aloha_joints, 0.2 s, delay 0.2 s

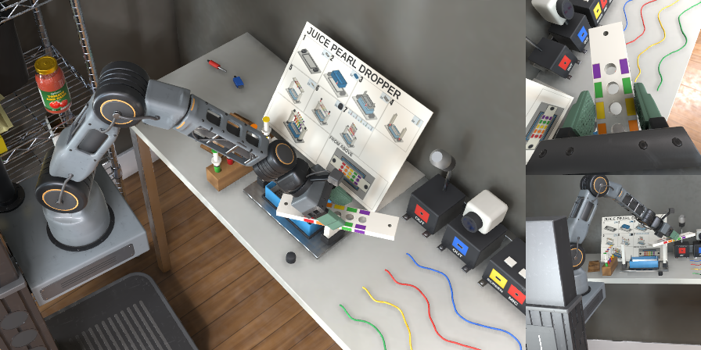R joints 36 25 103 97 -12 92, 519 -379 197, 49 -61 -62, -78 -63 0, 54. Torso joints 517. Base. Camera -122 -1059 1471, 34 52 -78, 84 -55 0
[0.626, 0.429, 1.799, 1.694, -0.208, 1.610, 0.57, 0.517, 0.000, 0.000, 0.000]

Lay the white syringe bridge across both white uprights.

[0.394, 0.433, 1.702, 1.982, -0.665, 1.647, 0.47, 0.517, 0.000, 0.000, 0.000]
